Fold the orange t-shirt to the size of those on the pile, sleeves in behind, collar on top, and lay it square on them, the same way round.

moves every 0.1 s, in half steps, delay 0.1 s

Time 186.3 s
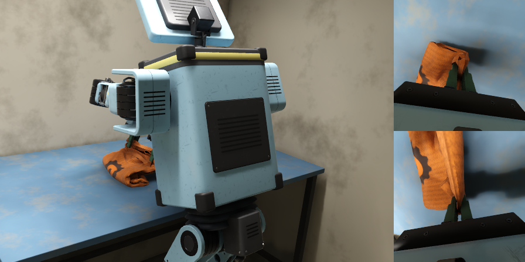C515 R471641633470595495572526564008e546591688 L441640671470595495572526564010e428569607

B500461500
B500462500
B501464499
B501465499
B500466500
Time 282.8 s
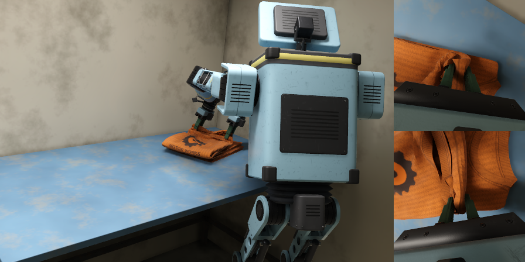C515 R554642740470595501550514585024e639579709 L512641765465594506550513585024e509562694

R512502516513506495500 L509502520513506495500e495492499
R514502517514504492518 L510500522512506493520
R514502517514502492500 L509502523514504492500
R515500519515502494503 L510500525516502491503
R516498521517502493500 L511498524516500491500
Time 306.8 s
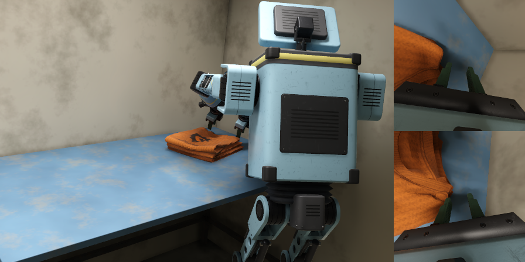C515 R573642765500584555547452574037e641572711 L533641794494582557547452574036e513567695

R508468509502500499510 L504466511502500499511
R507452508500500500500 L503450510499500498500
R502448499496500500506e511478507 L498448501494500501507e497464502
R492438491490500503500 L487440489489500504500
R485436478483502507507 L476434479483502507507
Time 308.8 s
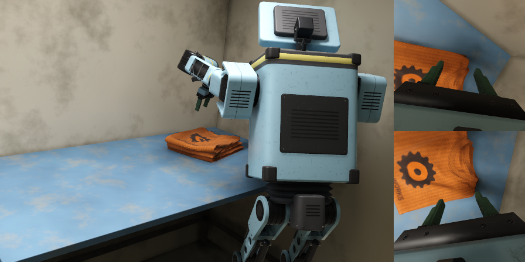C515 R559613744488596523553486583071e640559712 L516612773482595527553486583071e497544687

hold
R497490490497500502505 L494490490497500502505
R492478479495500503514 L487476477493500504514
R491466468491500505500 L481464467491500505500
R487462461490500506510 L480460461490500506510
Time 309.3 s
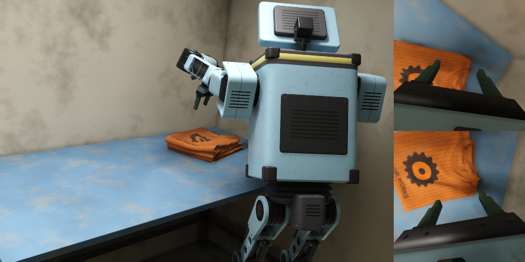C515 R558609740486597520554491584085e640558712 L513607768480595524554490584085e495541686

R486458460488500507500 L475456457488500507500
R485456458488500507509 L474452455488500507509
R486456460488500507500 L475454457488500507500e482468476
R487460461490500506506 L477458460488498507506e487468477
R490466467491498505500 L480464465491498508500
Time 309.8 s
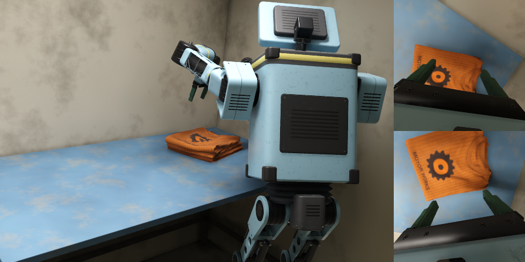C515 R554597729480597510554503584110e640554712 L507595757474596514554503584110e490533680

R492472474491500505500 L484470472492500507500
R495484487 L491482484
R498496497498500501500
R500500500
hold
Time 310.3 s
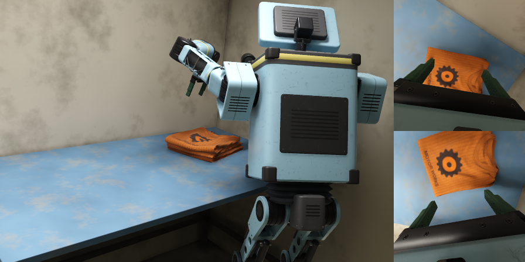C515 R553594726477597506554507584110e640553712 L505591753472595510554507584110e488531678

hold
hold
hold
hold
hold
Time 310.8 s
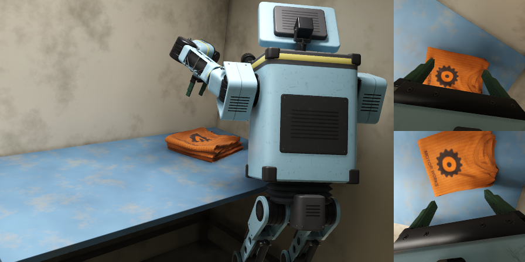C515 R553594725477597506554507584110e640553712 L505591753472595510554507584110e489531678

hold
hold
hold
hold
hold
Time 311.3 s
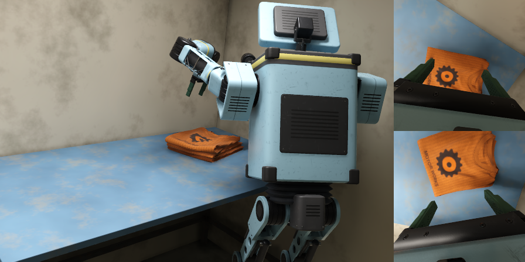C515 R553594726477597506554507584110e640553712 L505591753472595510554507584110e489531678

done
